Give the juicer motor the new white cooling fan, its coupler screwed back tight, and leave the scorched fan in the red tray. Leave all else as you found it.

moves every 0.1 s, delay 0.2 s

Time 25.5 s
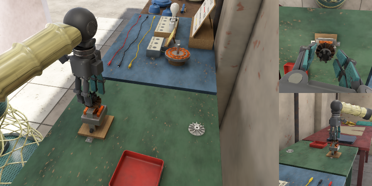C539 R458614389500600500563500578058e384576296

R500501501500552500500
R500500500499552500500e496486502
R500500500499552500500
R501501500500552499500
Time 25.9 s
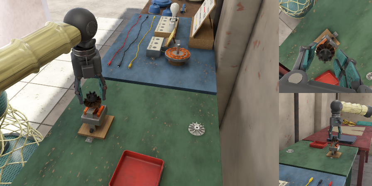C539 R458614389500600500600500509058e382570297

R500501501500552499500e495485502
R499501501500552500500
R500501500499552500500
R500501500499552500500e495484504
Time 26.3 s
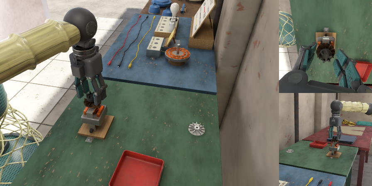C539 R458614389500600500576500435058e380564298

R500500501499552499500
R501501500500552499500
R500500500500552500500e494483504
R500500500499552500500
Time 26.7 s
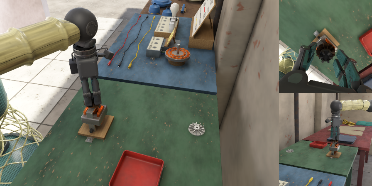C539 R458614389500600500507500400058e378556300

R500501501499552500500
R500501501499553499500e493482507
R500500501500548499464
R500501500500512500500
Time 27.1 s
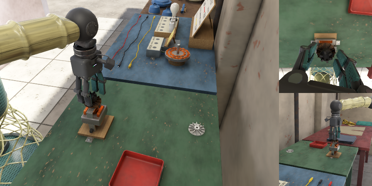C539 R458614389500600500433500426058e375548303

R500500500500471500500
R500501500501451500500
R501501501501447500500e507521492
R501501501501447500500
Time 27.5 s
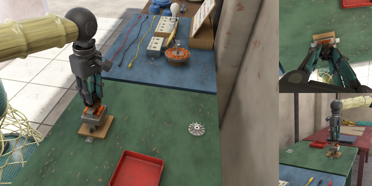C539 R458614389500600500451500413031e376550302

R501501501501447500500
R501501502501447500500
R501501502501447501500e507520495
R501501502502447501500
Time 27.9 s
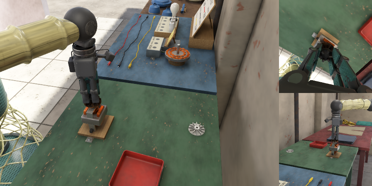C539 R458614389500600499527499404031e378558299

R501501502502447501500
R501501502502447501500
R501501502502446501500e506519496
R501501502502447501500
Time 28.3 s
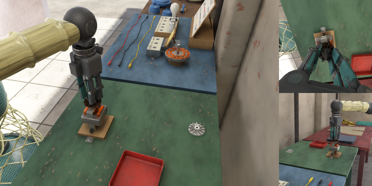C539 R458614389500600499588499452031e380565298

R501501502502447501500
R501501502501447502500
R501501502501447502500e506516500
R500501502501447501500
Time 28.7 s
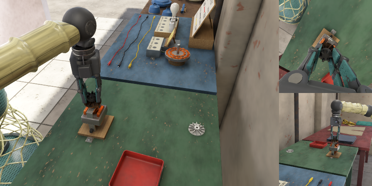C539 R458614389501600500596499530031e382572296

R500501502500447501500
R500501502500447501500e506514501
R500501502500446502500
R500501502500446502500
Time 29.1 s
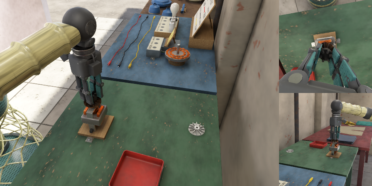C539 R458614389501600500546499589031e384578296

R500501502500447501500
R500501502500447501500e505512502
R500501501500448501500
R500501501501449501500
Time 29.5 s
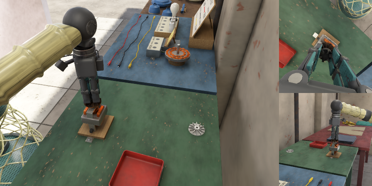C539 R458614389501600500468500595031e386583296

R500501501500465501500
R500501501500486501500
hold
hold
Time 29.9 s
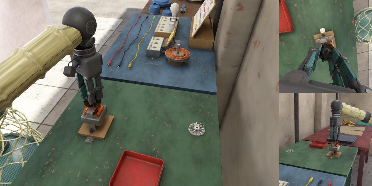C539 R458614389501600500426501568031e387585296

R500501501500521501527e501499501
R500501501500542501500
R500501501500550500500
R500501500500552500500e497490500
